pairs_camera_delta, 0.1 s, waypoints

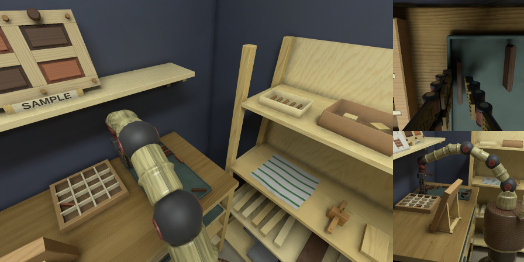R -387 171 1009, 0 81 58, 73 -39 56, 20. Base. Camera 771, 0 -81 -59

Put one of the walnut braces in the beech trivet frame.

position x=+0 y=-1 z=+0 rotation rx=+0.0 ry=-0.7 rz=-0.5 grip=-20 | base forward=+0 left=+0 turn_left=+0.0
